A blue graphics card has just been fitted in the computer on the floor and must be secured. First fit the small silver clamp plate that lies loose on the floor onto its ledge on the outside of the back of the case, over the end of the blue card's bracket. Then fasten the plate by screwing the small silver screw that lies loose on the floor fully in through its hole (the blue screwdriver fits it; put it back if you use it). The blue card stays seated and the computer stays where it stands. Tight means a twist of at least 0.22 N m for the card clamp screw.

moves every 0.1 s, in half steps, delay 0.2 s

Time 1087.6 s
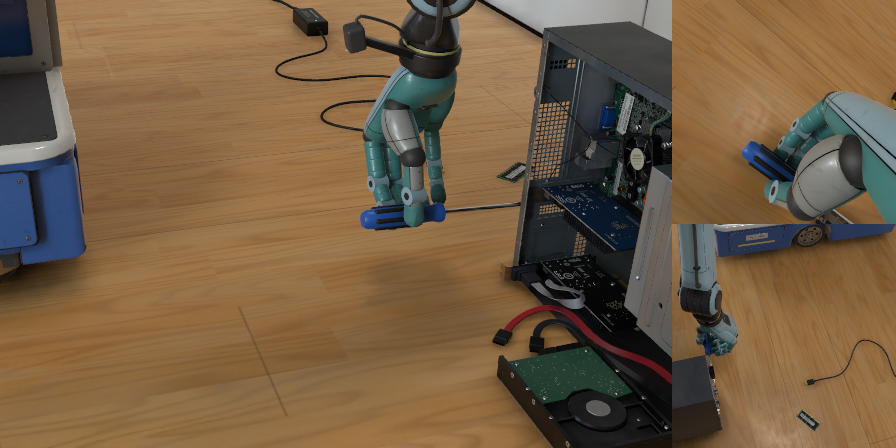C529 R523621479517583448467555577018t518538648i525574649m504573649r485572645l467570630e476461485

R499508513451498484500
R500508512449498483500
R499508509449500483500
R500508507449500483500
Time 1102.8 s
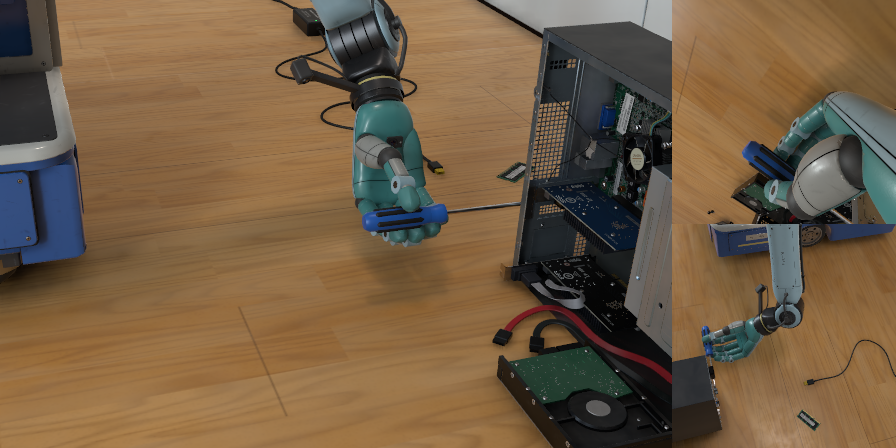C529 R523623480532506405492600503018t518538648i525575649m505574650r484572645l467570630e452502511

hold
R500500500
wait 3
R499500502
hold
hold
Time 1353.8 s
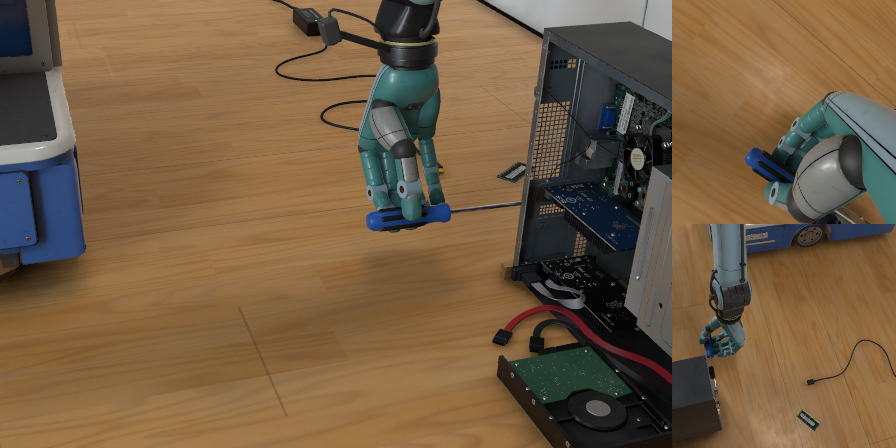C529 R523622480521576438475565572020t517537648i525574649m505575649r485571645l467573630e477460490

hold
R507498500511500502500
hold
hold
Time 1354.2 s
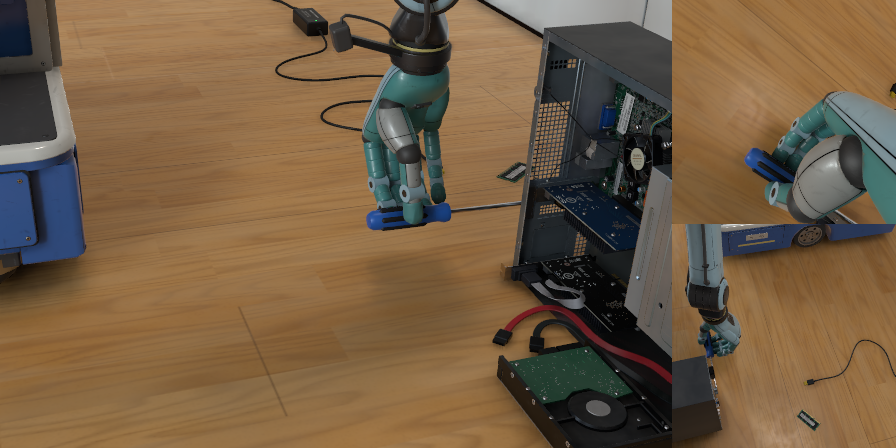C529 R523621480518585450473553580020t517537648i525574649m505575649r485571645l467573630e478459483

Rt500525491m501493498
hold
R507496497512500503500
R506496494526500507500
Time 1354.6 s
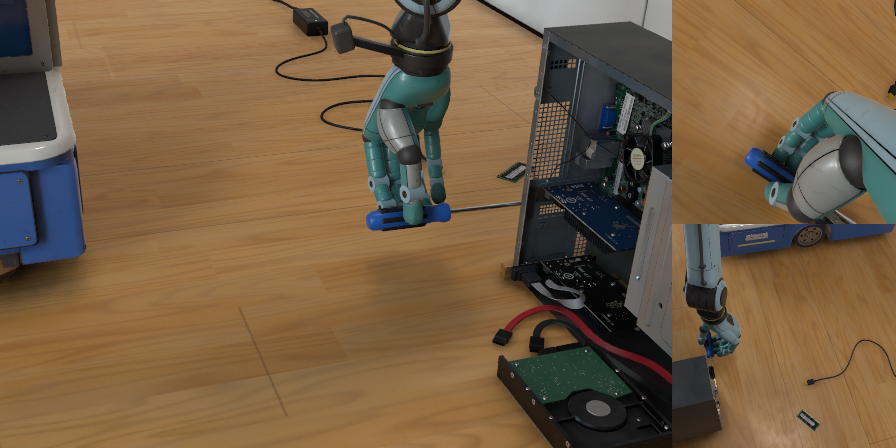C529 R523621480517585451472552581020t517537648i525574649m506575649r485571645l467573630e478459483

R508494491538500511500
R508494491544500513500
R509496494534498509500
R505498496523498505500
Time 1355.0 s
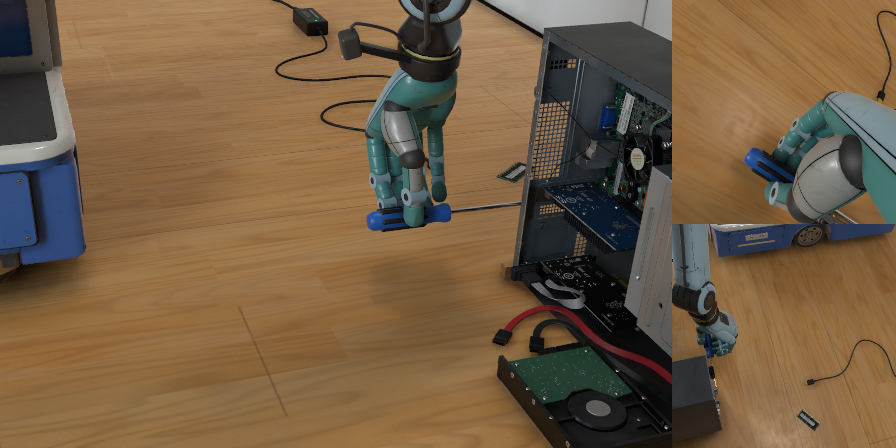C529 R523621480513592464470538587020t516537648i525574649m506575649r485572645l467573630e478461475

hold
hold
Rt502525491r501499500
hold
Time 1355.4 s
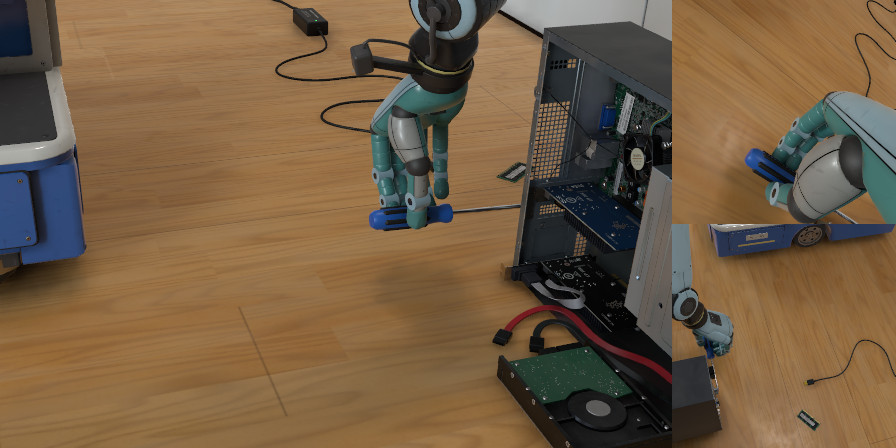C529 R523621480511596473469529591020t516537648i525574649m506575649r485572645l467573630e477463471

R503498499502500501500
R502498497512500503500
R504500493526498507500
R505500489539498510500
R505502489542496512500t503525491
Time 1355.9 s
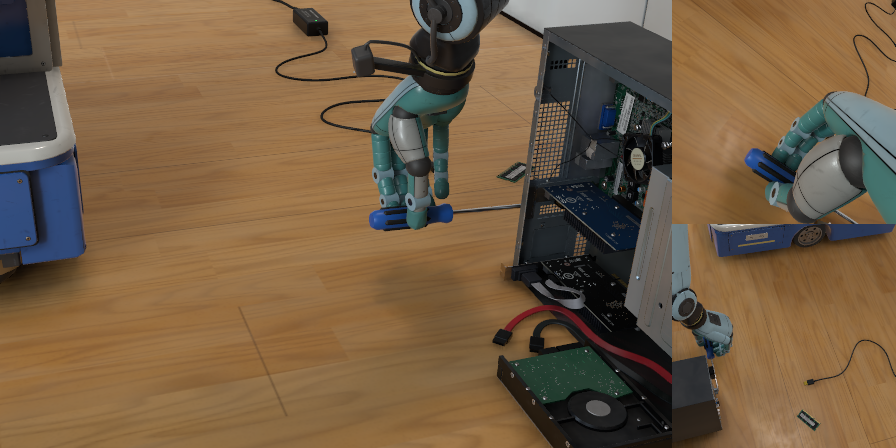C529 R523621480510597476468526591020t517537648i525574649m506575649r486572645l467573630e477465469

R504500490534496509500
hold
hold
hold
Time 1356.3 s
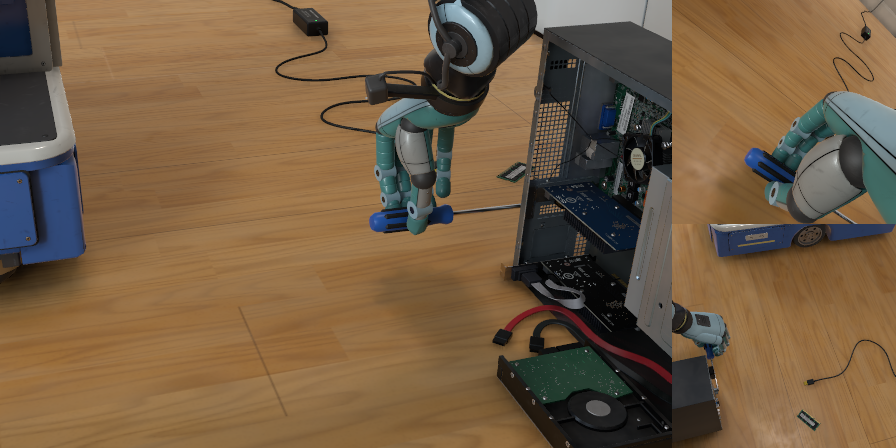C529 R524622479505600495466506594020t518537648i525574649m506575649r486572645l467573630e474473462

hold
hold
R498500499
R494500499
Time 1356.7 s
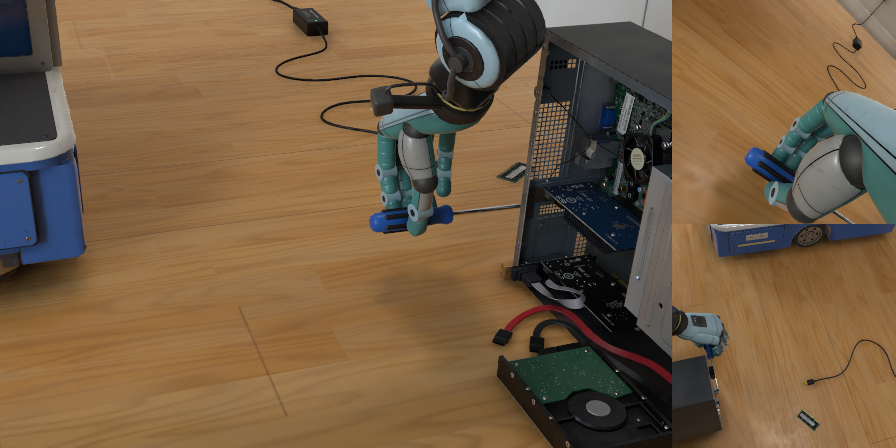C529 R524622479504600498465503594020t518537648i525574649m506575649r486571645l467573630e474474461

R490500496
R488498497498500499500
R487496502494504499500
R490494505485506498500
R492496509473506495500t504525491r499500500
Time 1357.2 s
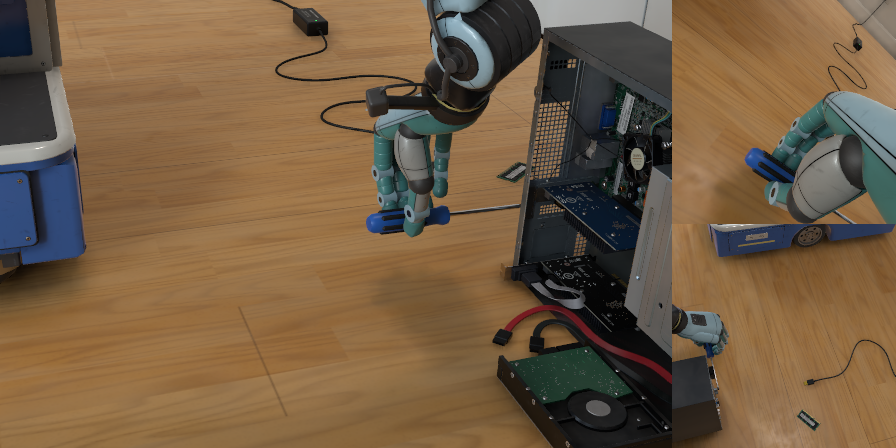C529 R522621479505600497466504594020t518537648i525574649m506575649r486571645l467573630e474473461

R494498510461504490500
R495500511455502486500
R494500510450500486500r500496499
R495500511448500485500
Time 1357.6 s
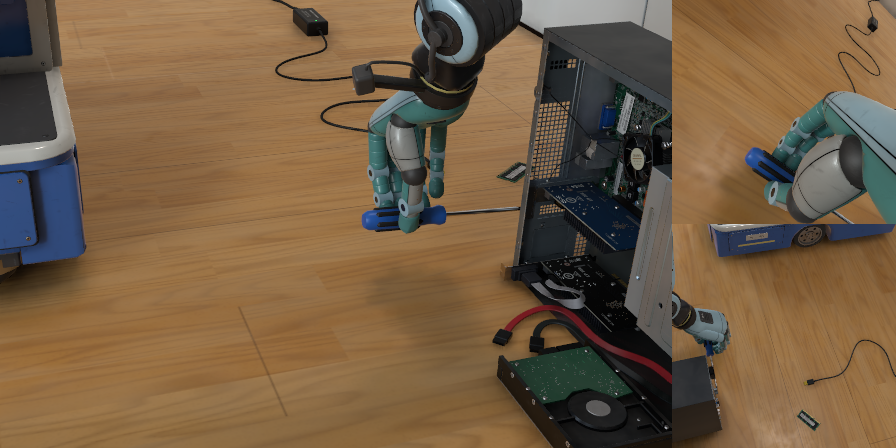C529 R521621479508598480469521593020t518537648i525574649m506575649r485572645l467573630e476465468

R497502512448498485500
R498502511449498483500
R498504511453500485500
R500502512456500484500
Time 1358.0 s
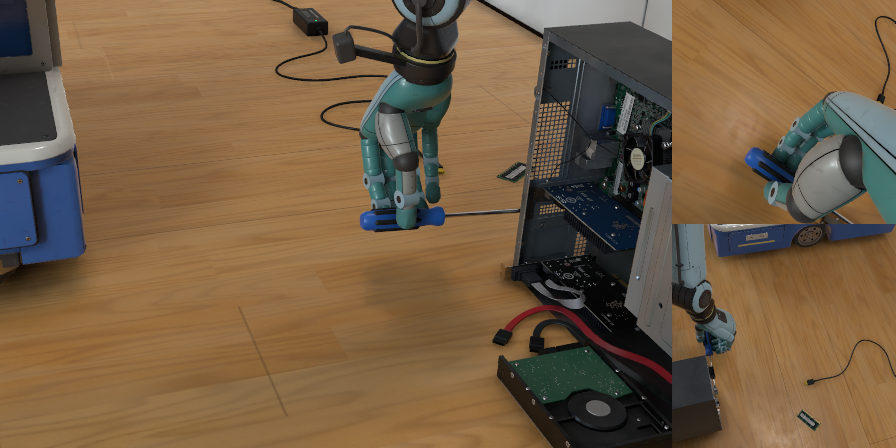C529 R521622479516588455471547583020t518537648i525574649m506575649r485570645l467573630e478459480

R500502512457500485500e482512571
R500504512457500485500e464526570
R499506509456500484500e448542569
R502506508452500482500
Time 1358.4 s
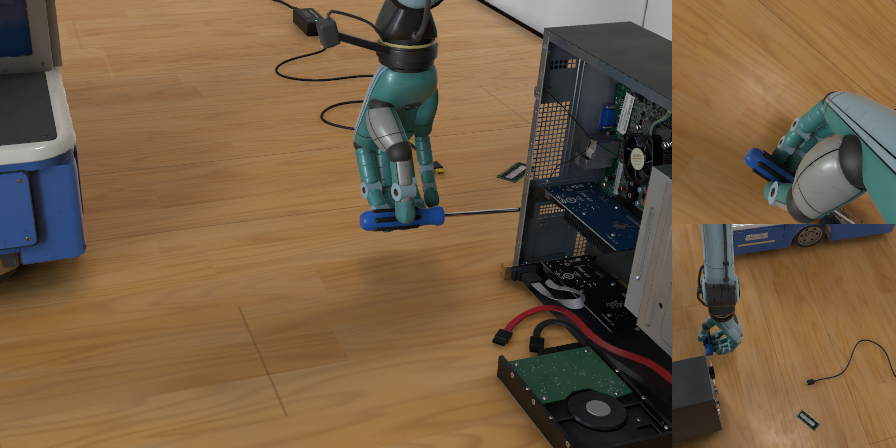C529 R521622480521574437475567570020t518537648i525574649m506575649r485570645l467573630e476460491

R500508507448500482500
R501508506446500481500
R501506506446500481500
R501508506446500481500
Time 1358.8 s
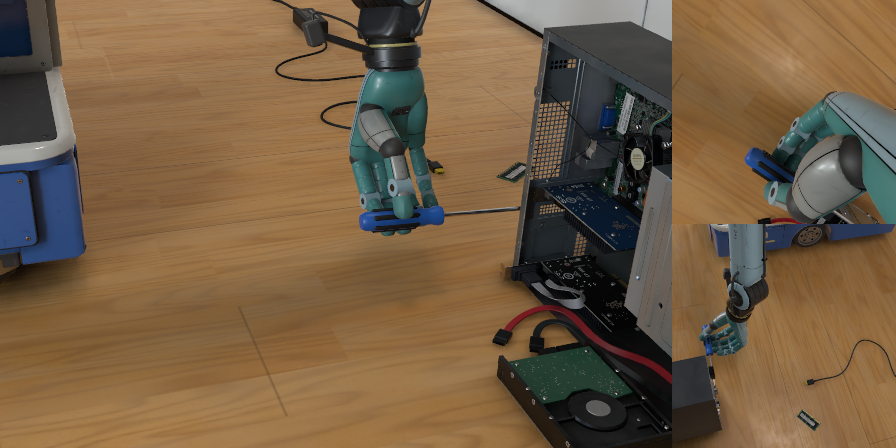C529 R521622480527554420481584551020t518537648i525574649m506575649r485570645l467573630e467469501

R501508506446498481500
R502508504446498481500
R502510504448498482500
R501508503449500483500
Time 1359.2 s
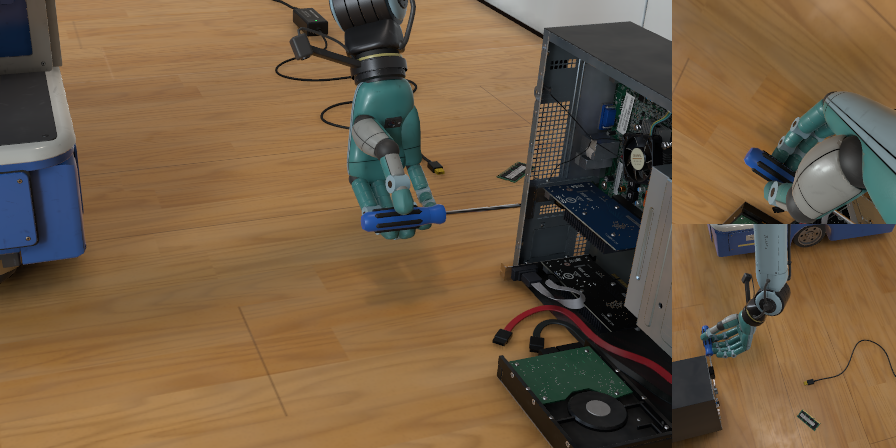C529 R521623480530532410488595530020t518537648i525574649m506575649r485570645l467573630e461479507

R499506502462500489500
hold
hold
hold
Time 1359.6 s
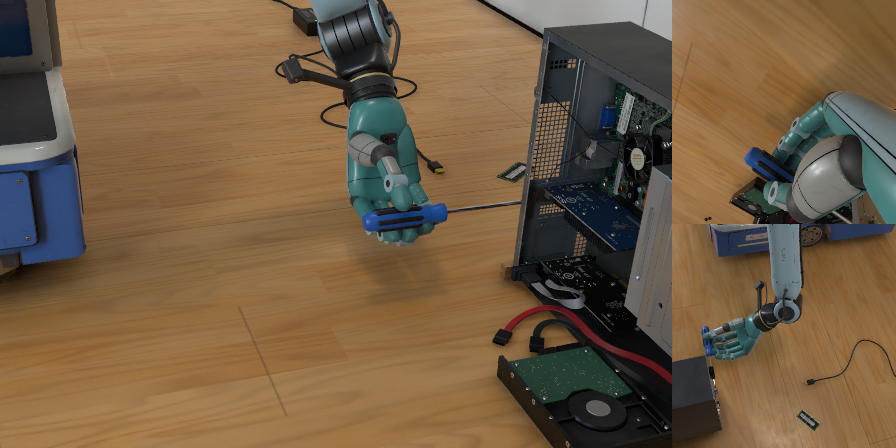C529 R521623480532506405496600505020t519537648i525574649m506574649r485570645l467573630e453498512

hold
hold
R504498498499496502500
R507498497500494504500
R507498497
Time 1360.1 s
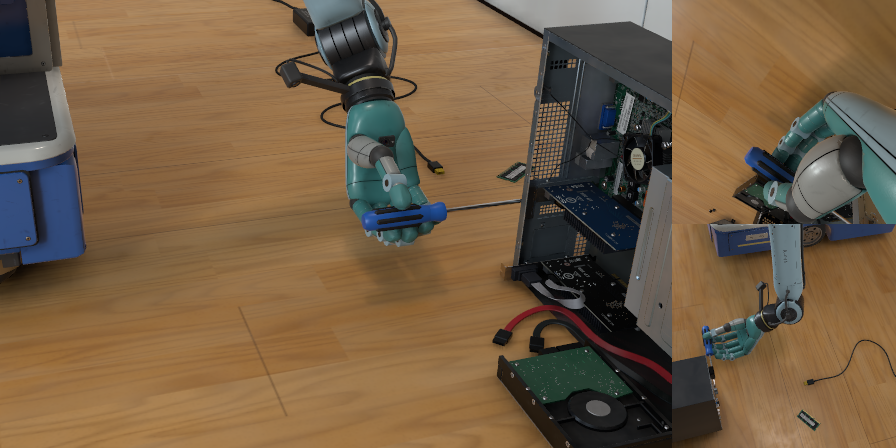C529 R521623480532505405496600504020t519537648i525574649m506574649r485569644l467573630e452499513

R506498499
R503498499499500502500
Rt502525491m499493496
hold
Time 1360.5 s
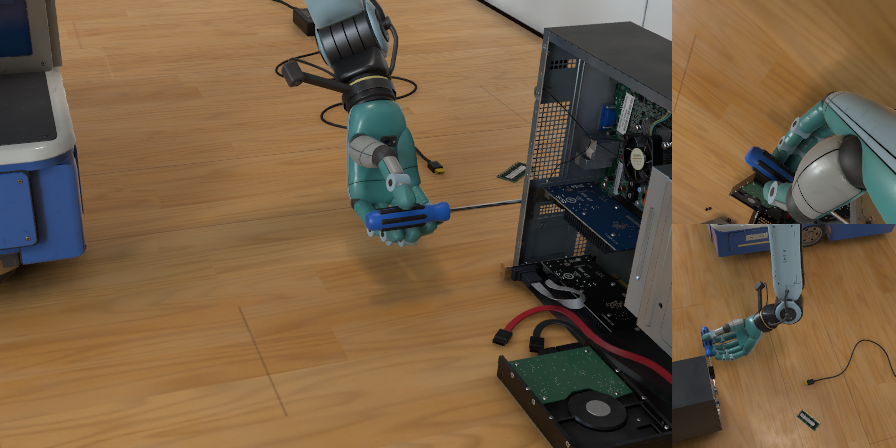C529 R522622480535505406494600503020t519537648i525574649m506574649r485569644l467573630e453499512

hold
R499502502
hold
R498504503
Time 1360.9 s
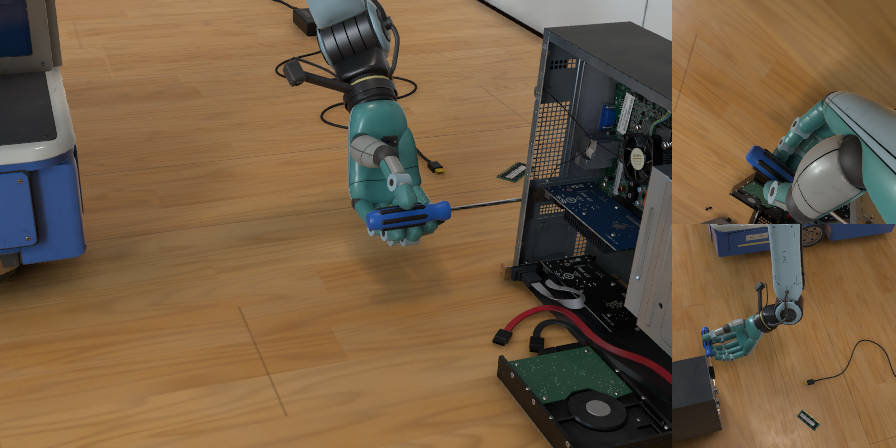C529 R522622480534505406494600503019t519537648i525573649m505574648r485569644l467573630e453499512

R499502502
R499500502502500501500
R500500500t500525491m501494498r501499500
hold
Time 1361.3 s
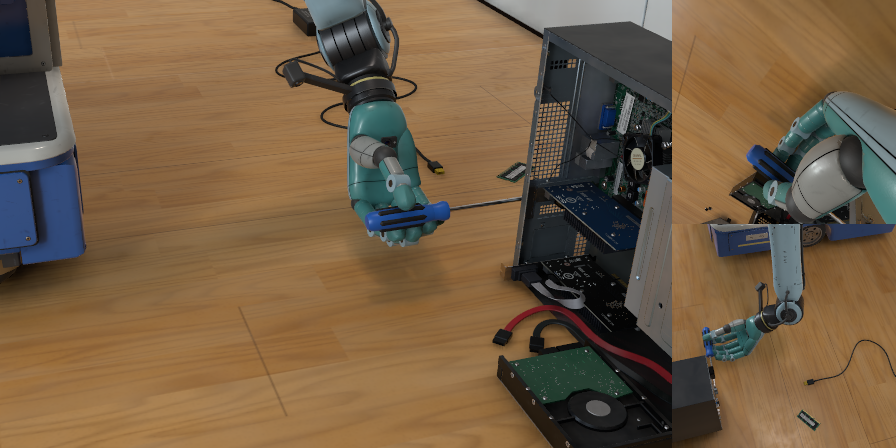C529 R522623481534505406494600503019t519537648i525574649m505574648r485569644l467573630e452500513

hold
R499500502
R499502502
R498502503502500501500
hold
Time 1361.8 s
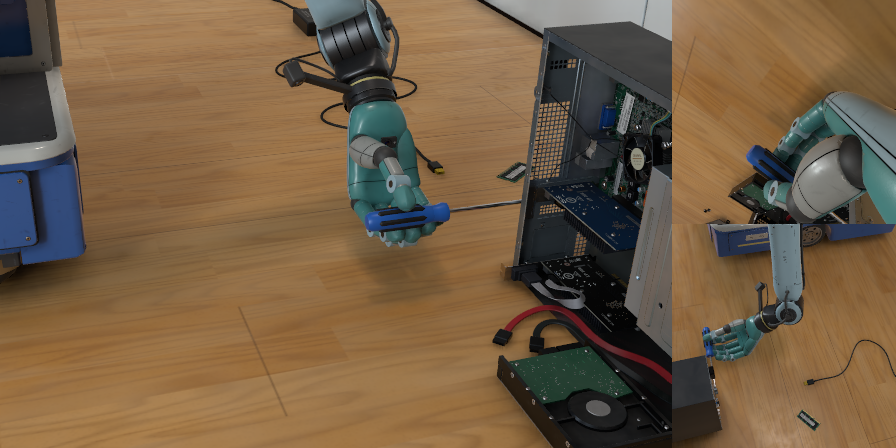C529 R522623481534506406493600504019t519537647i525574649m505574648r486570645l467573630e453499513

hold
hold
hold
R500498500
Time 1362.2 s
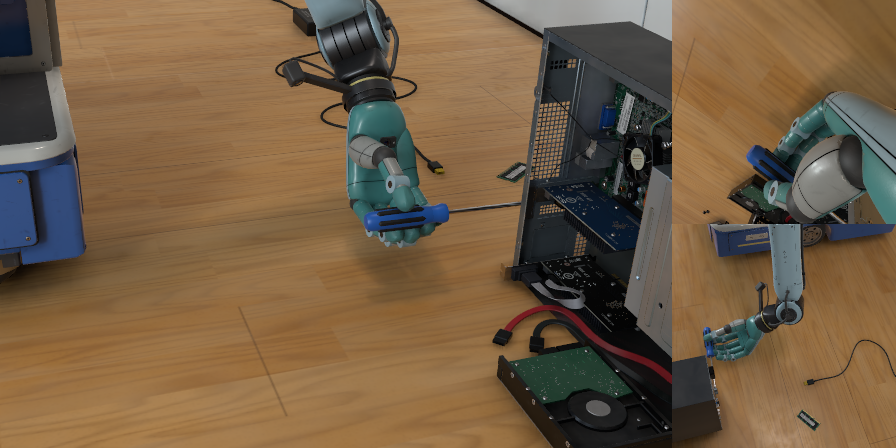C529 R522623481534506406493600504019t519537647i525573649m505574648r486570645l467573630e453499513

hold
R503498502
R505498503
R507498504
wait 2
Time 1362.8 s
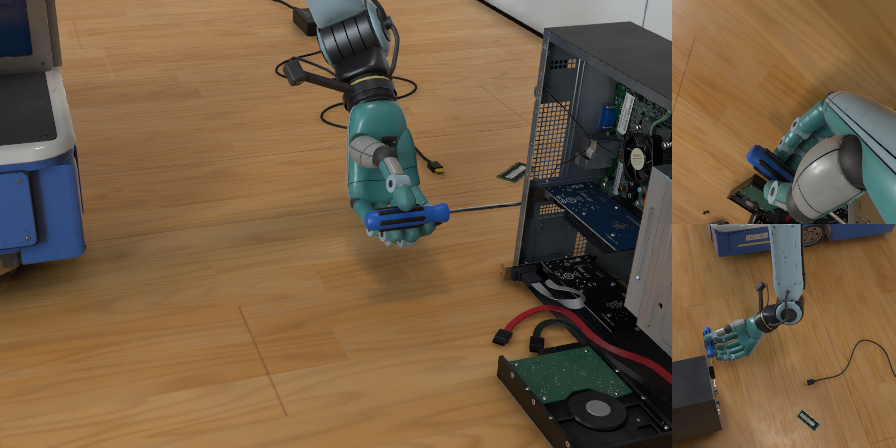C529 R522623481534506406493600504019t519537647i525573649m505574648r486570645l467573630e453499513

hold
R504490493497494505500
R505482484495488511500
R505478484505488515500
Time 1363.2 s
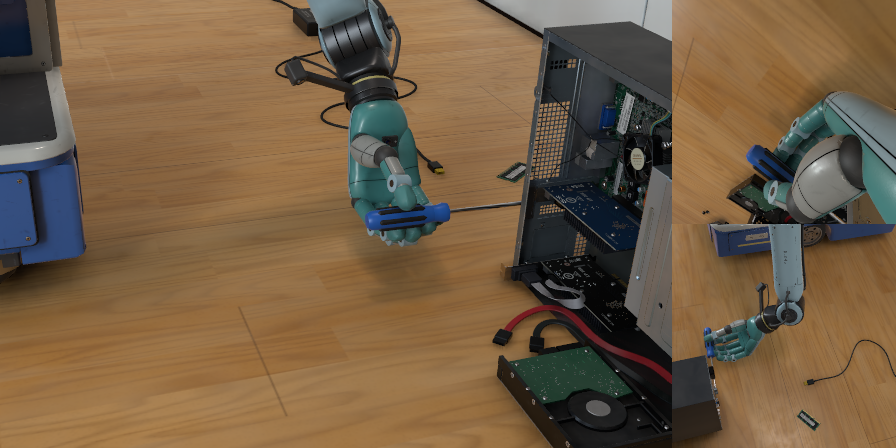C529 R523623481535506406492600504019t519537647i525573649m505574648r486570645l467573630e453499513

R506480490518492513500
R505484496528498512500
R504490500534502509500
R502502508529508499500t499525491m500495498r500497499
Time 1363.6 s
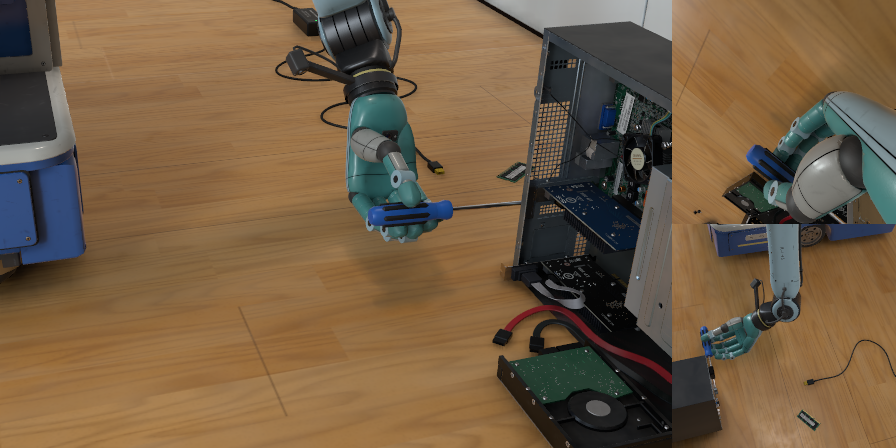C529 R523621479539514409485598509019t519537647i525573649m505574648r486570645l467573630e457490511

R501516517519514488500
R501522517501514484500
R502518513484510483500
R503512507473504486500
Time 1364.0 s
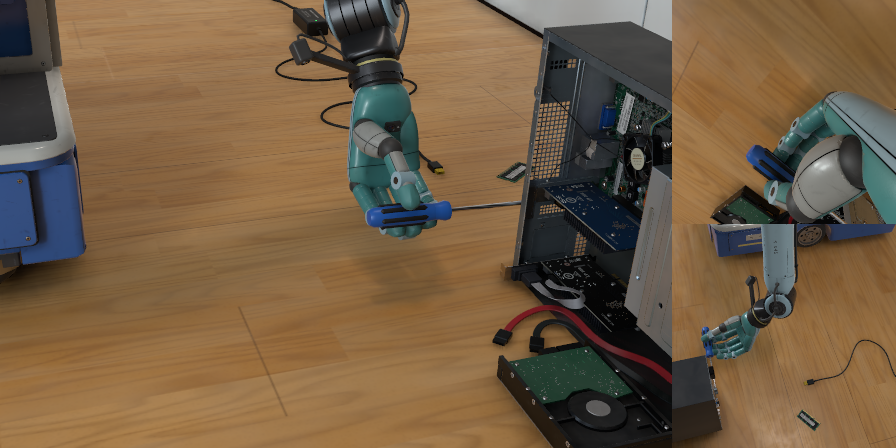C529 R523623481534524409488597521019t519537647i525574649m505574648r485570645l467573630e459486510

R503506502467500489500
R504492493472492499500
R505480484481486512500
R507474485499486516500
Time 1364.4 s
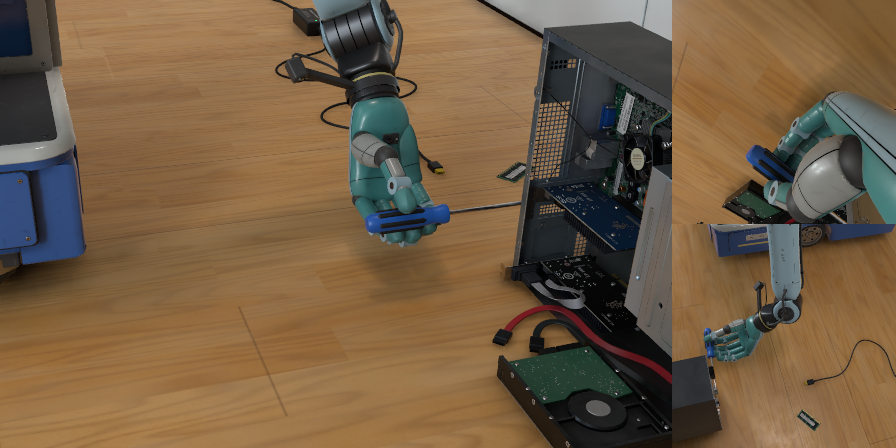C529 R523624481534508406494600507019t519537647i525574649m505574648r485569645l467573630e453498512

R506478490516492517500
R505482496527496514500
R503488499533502511500
R502502508529508499500
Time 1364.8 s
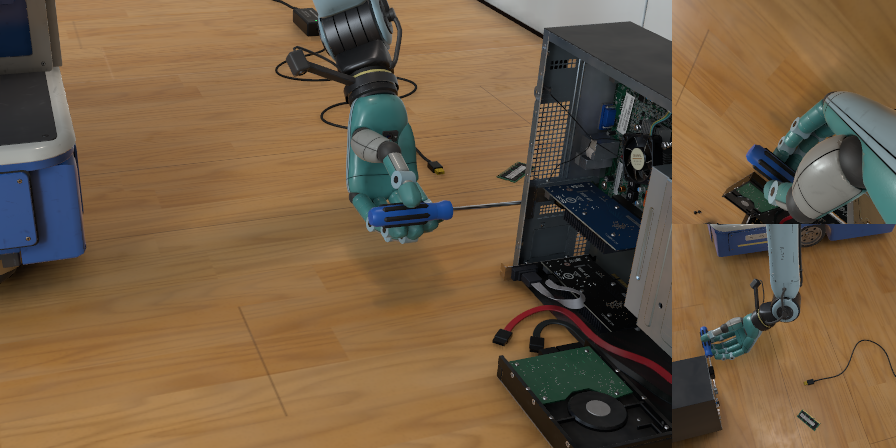C529 R523621479539514409485598509019t519537647i525574649m505574648r485569645l467573630e457490511

R501518517519514488500
R501522517502514482500
R502518513484510483500
R503512507473504486500
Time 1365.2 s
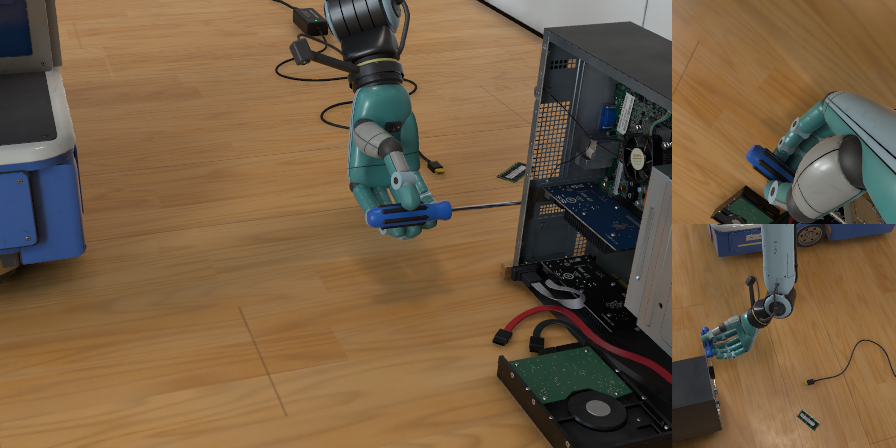C529 R523623481534524409488597521019t519537647i525574649m505574648r485569645l467573630e459486510

R502506504467500489500
R503492495472492499500e470558507
R504480486480486509500e493510500
R505474484499486516500e516460493
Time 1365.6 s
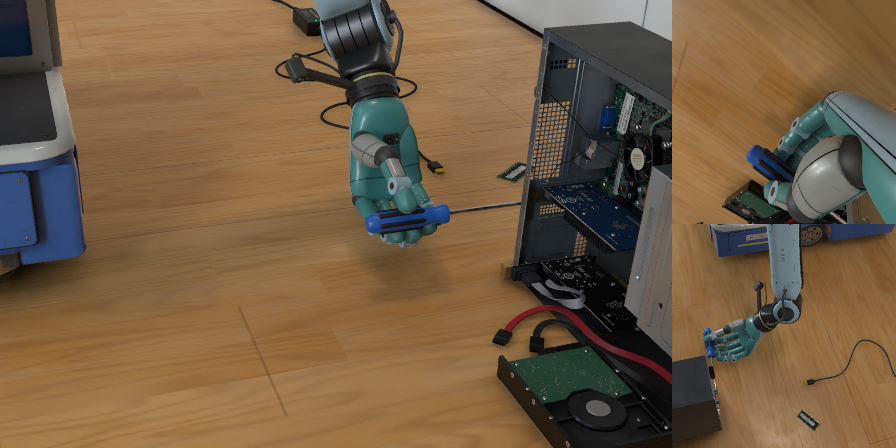C529 R523624481534508406494600506019t519537647i525574649m505574648r485569645l467573630e454498512

R505478489516492517500
R505484496528498515500
R503490499533502511500
R502504508529508499500
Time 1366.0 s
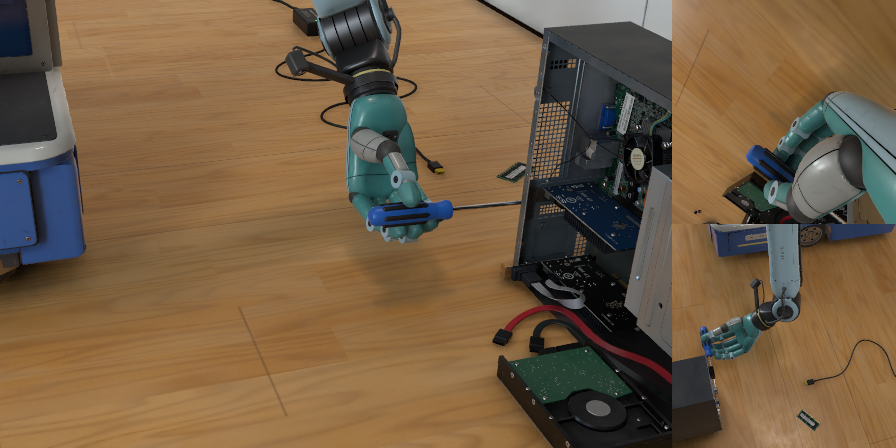C529 R523621479539514409485598509019t519537647i525573649m505574648r485569645l467573630e456490511

R499516516519512488500
R501522517501512484500
R502518513484510483500
R503512507472506485500
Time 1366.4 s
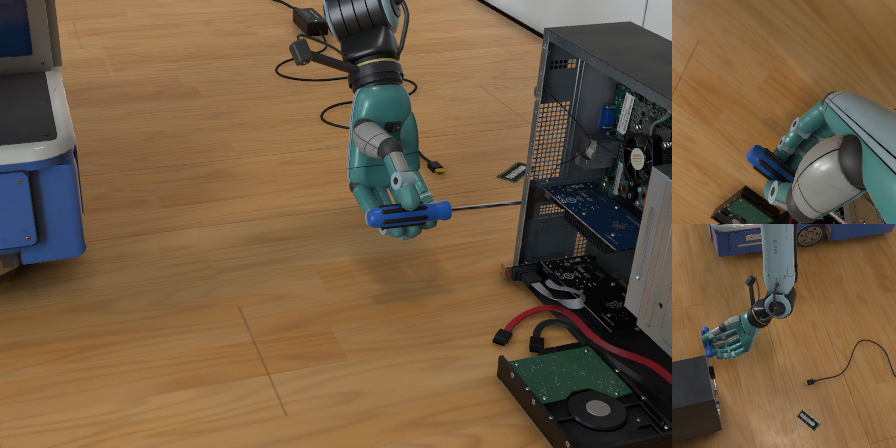C529 R523623481535524409488597521019t519537647i525573649m505574648r485569645l467573630e458486510

R502508504467502489500m500495499
R501498498473496495500
R501490494482492503500
hold
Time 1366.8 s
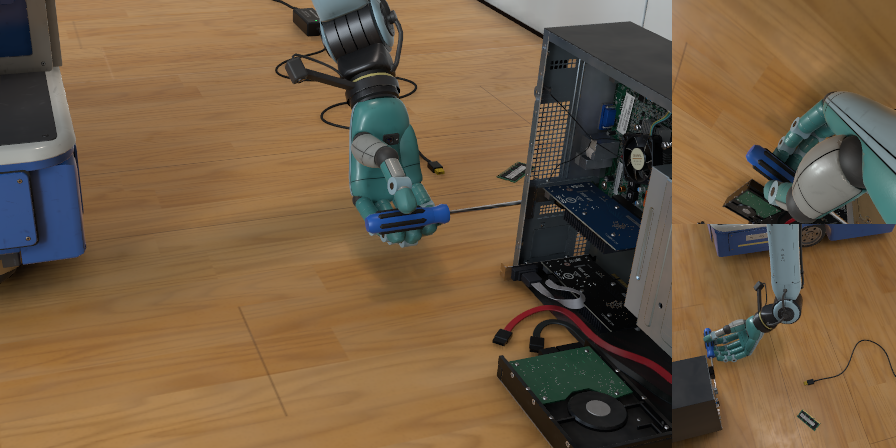C529 R523624481533508406494600506019t519537647i525574649m505574649r485569645l467573630e453499512

hold
hold
R503496499
hold
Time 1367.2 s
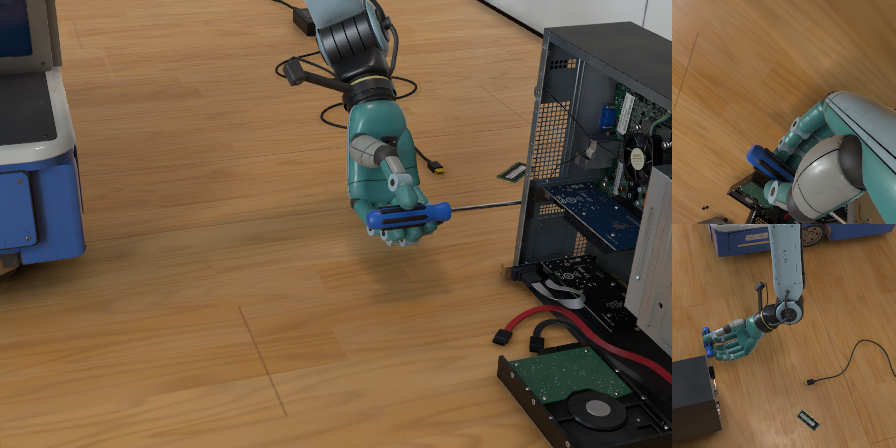C529 R523622481536505407492600502019t519537647i525573649m505574649r485570645l467573630e453499512

R503498499
R502498501499500502500
R502492504499502506500
R503486507499504509500
R503484507509504512500
R504486505520504513500
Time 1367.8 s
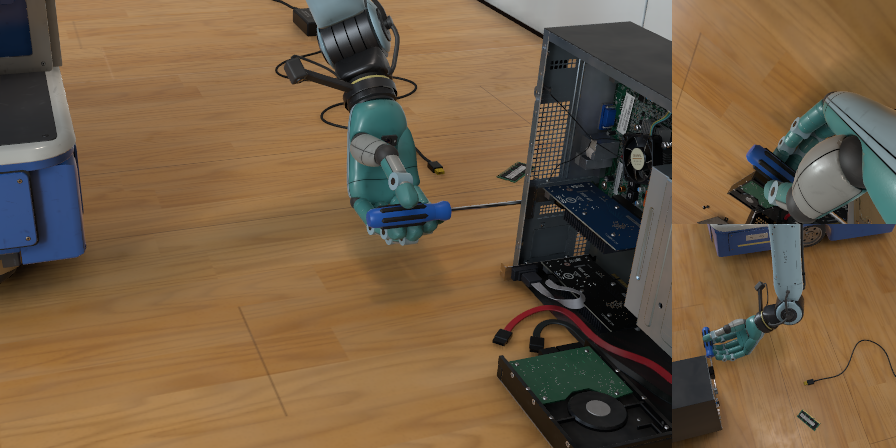C529 R523622481535505407490599502019t519537647i525574649m505574649r485570645l467573630e453499513

R503486502530504512500
R503490499534502509500
R505504491530496497500
R504520486520492487500
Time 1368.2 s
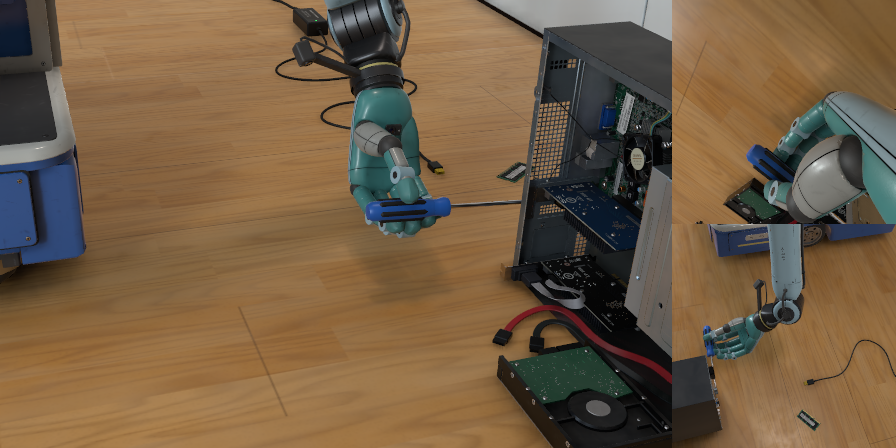C529 R523621481533518408484598514019t519538647i525574649m505574649r485569645l467573630e458489512

R503524488503492480500
R504520493485494482500
R503514499473498483500
R502508504467500489500t498524491
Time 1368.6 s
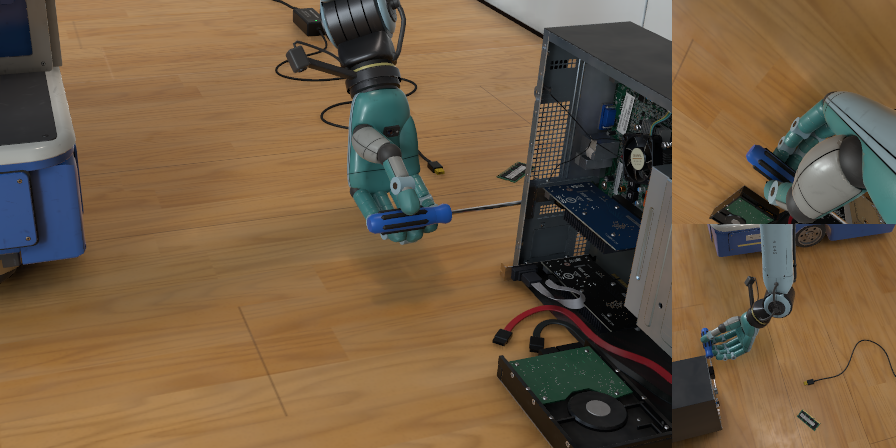C529 R523624480538521410490598518019t519538647i525574649m505574649r485570645l467573630e457488509

R501492510471504501500
R501476514480508513500
R501472514498508518500
R501476510516506517500
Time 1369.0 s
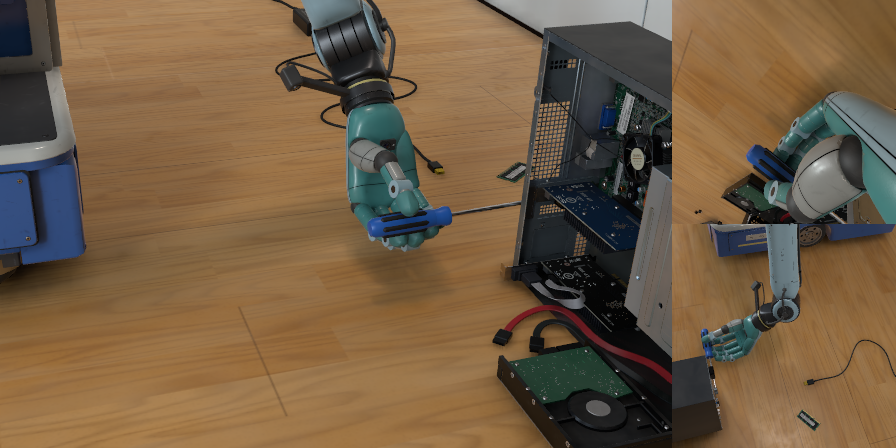C529 R523623480537506407492600503018t519538647i525574649m505574649r485569645l467573630e453498512

R502482504529504513500
R503488499534502509500
R504504493529498499500
R504518486520492487500
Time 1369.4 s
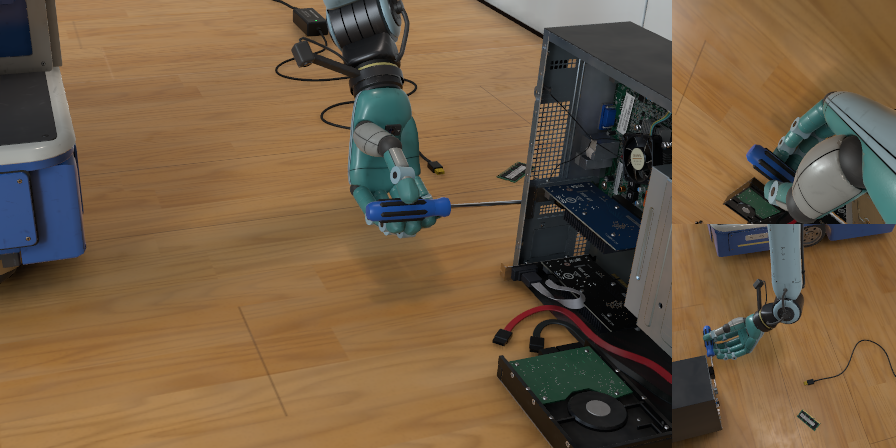C529 R523621481534518408484598514018t518538647i525574649m505574649r485570645l467573630e458488512

R503524488502492482500
R504520493485494482500
R503514499473498486500
R502508504468500487500
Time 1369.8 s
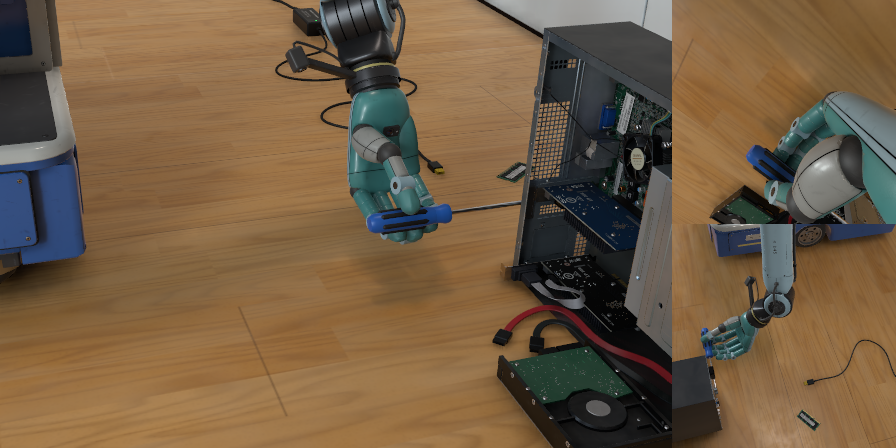C529 R523623480538522410489598519018t518538647i525574649m505574649r485570645l467573630e458486509

R501492510471504501500
R501476514480508513500
R501472514498508518500e515484509
R501476510516506517500e527446498
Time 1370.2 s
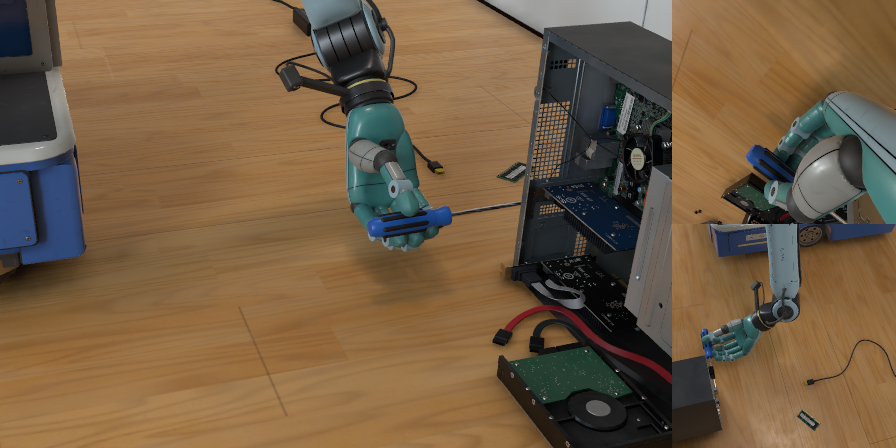C529 R523623480537506407492600503018t518538647i525574649m505574649r485570645l467573630e453498512

R502482504529504513500
R503488499534502509500
R504504493529498499500
R504520486520492487500
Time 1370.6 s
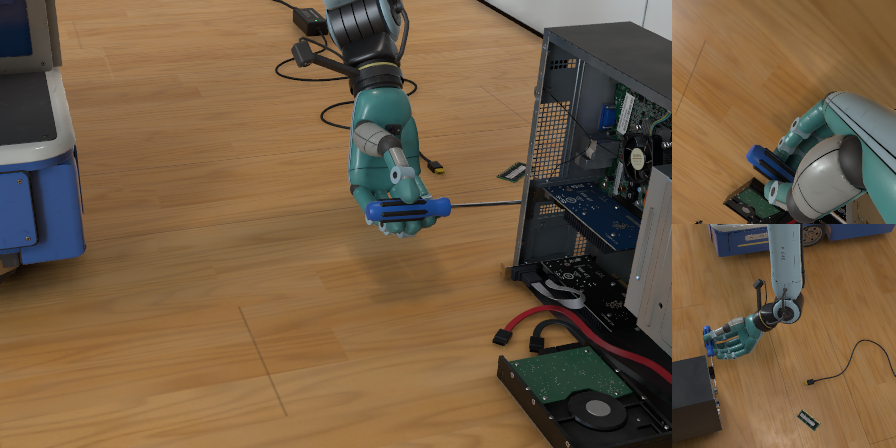C529 R523621481534518408484598514018t518538647i525574649m505574649r485570645l467573630e457489511

R503524488502492482500
R502520492485494482500
R503514499473498486500
R502508504468500487500
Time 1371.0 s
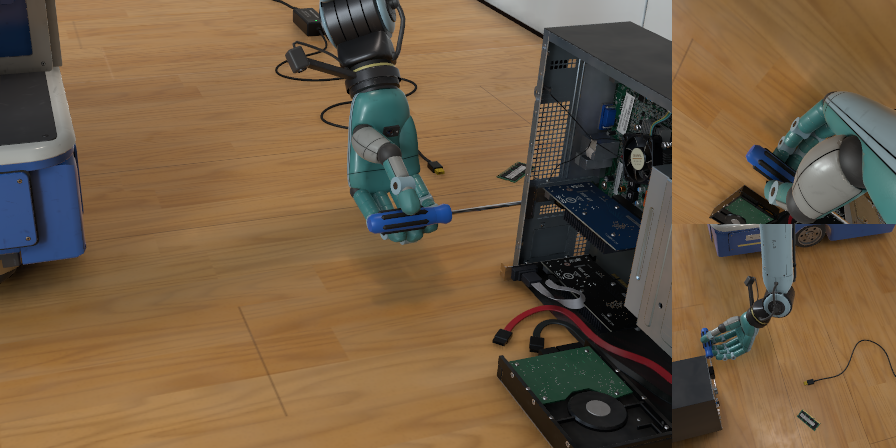C529 R523623479538521410490598518018t518538647i525574649m505574649r485570645l467573630e456488509

R500498507473502495500
R499488509482504503500
R500486507490504505500
R501490506
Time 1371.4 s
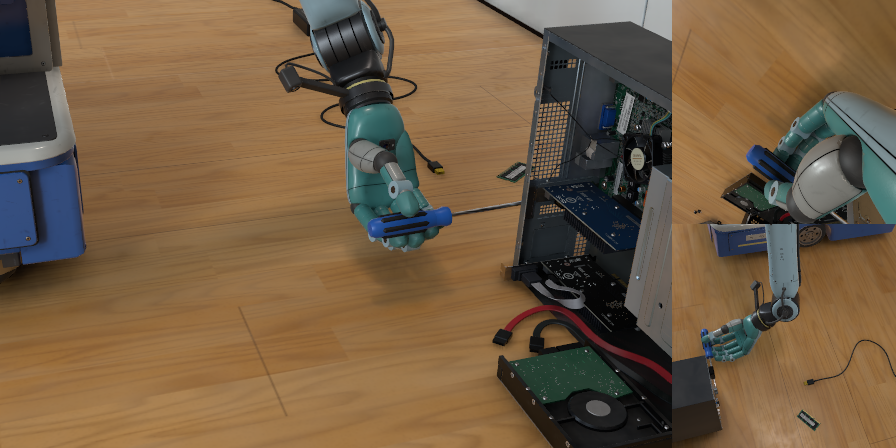C529 R523623480538506408494600504018t518538647i525574649m505574649r485570645l467573630e452499512

Rt498524492r500496498
hold
hold
R500494507500504504500
